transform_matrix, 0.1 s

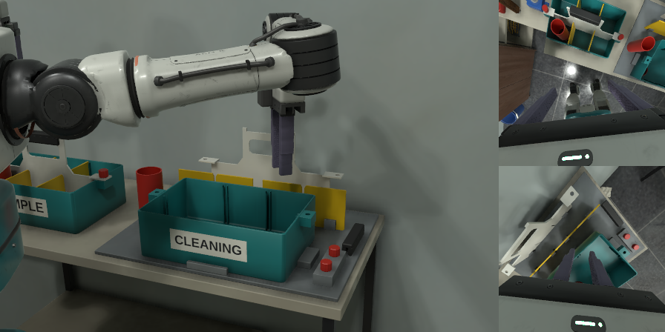R 371 -554 993, 0 0 -100, -98 -18 0, 36. L 369 -5 1147, 0 0 -100, 0 -100 0, 128. Base. Camera -713 -421 1376, 94 -6 -33, -7 -100 -2
right matrix: 0.184 -0.983 -0.002 0.371 -0.983 -0.184 0.002 -0.554 -0.003 0.002 -1.000 0.993; gripper: 0.036
left matrix: 1.000 0.000 0.000 0.369 0.000 -1.000 -0.001 -0.005 0.000 0.001 -1.000 1.147; gripper: 0.128
base: 0.000 0.000 0.000

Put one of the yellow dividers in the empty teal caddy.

right matrix: -0.033 -0.999 -0.002 0.383 -0.999 0.033 0.003 -0.570 -0.003 0.002 -1.000 0.981
left matrix: 1.000 0.000 -0.001 0.369 0.000 -1.000 -0.001 -0.005 -0.001 0.001 -1.000 1.147
